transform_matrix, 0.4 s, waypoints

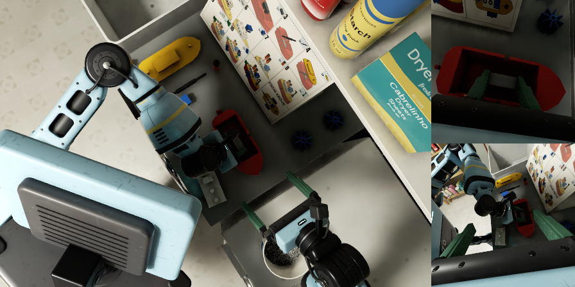R 457 -144 318, 5 80 -60, 97 -18 -16, 110. L 510 -14 39, 58 -13 -80, -22 -98 0, 49. Base. Camera 405 -33 1069, 5 6 -100, 73 -69 0
right matrix: 0.240 0.969 0.049 0.457 0.572 -0.182 0.800 -0.144 0.784 -0.164 -0.598 0.318; gripper: 0.110
left matrix: 0.785 -0.219 0.580 0.510 -0.176 -0.976 -0.129 -0.014 0.594 -0.001 -0.804 0.039; gripper: 0.049
base: 0.000 0.000 0.000

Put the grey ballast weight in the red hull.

right matrix: 0.241 0.969 0.048 0.458 0.572 -0.182 0.800 -0.144 0.784 -0.165 -0.598 0.317
left matrix: 0.792 -0.219 0.570 0.510 -0.173 -0.976 -0.135 -0.012 0.586 0.008 -0.810 0.037; gripper: 0.038
